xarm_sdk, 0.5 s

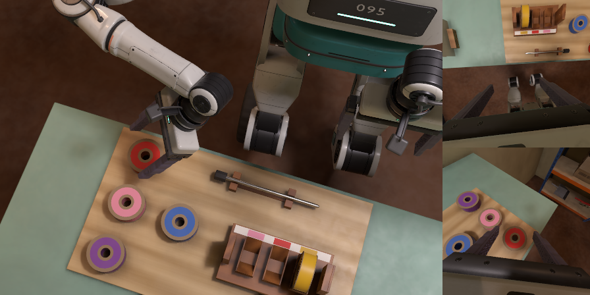R 386 -368 74, 24 -52 -82, -91 -42 0, 94. L 323 72 244, 0 0 -100, 0 -100 0, 128. Camera 745 -121 1272, -32 -7 -95, -23 97 0
right.set_servo_cartesian([386.3, -367.7, 73.9, -180.0, -35.1, -65.0])
right.set_gripper_position(624)
left.set_servo_cartesian([322.7, 71.8, 244.0, 180.0, 0.0, 0.1])
left.set_gripper_position(850)

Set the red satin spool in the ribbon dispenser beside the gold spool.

right.set_servo_cartesian([386.1, -365.8, 34.4, -180.0, -35.1, -65.1])
